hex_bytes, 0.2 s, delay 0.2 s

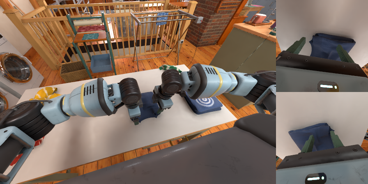R 105 462 282, -10 99 7, 25 10 -96, 55. L -23 463 245, 3 99 12, -26 -11 96, 105. Base. Head -15 50. Camera 1314, 0 77 64, 100 0 0

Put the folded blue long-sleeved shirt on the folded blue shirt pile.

80B7E18218008008008067EF81D8247FE8007F7816800800800800800
